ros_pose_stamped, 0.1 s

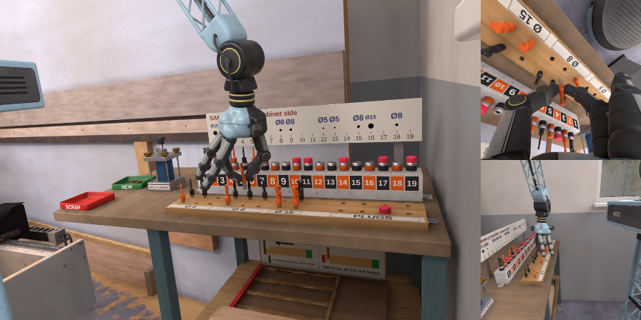R 434 -423 100, 15 10 -98, -41 91 3, 7, tips 0 -15 175, 30 104 173, 0 15 177, -30 107 170. Base. Camera -398 -556 311, 97 16 -20, 14 -98 -10
pose: {position: {x: 0.4340, y: -0.4234, z: 0.1005}, orientation: {x: -0.206, y: 0.975, z: 0.031, w: 0.082}}
gripper: {position: 0.0067}
thumb: {thumb_x: 0.0000, thumb_y: -0.0153, thumb_z: 0.1750}
index: {index_x: 0.0303, index_y: 0.1041, index_z: 0.1727}
middle: {middle_x: 0.0000, middle_y: 0.0147, middle_z: 0.1773}
ring: {ring_x: -0.0303, ring_y: 0.1071, ring_z: 0.1701}
base: {forward: 0.0000, left: 0.0000, turn_left: 0.000}

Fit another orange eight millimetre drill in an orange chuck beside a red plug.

pose: {position: {x: 0.4710, y: -0.4425, z: 0.1333}, orientation: {x: -0.261, y: 0.961, z: 0.036, w: 0.080}}
gripper: {position: 0.0000}
thumb: {thumb_x: 0.0000, thumb_y: 0.0082, thumb_z: 0.1629}
index: {index_x: 0.0303, index_y: 0.1077, index_z: 0.1697}
middle: {middle_x: 0.0000, middle_y: -0.0210, middle_z: 0.1568}
ring: {ring_x: -0.0303, ring_y: 0.0992, ring_z: 0.1751}
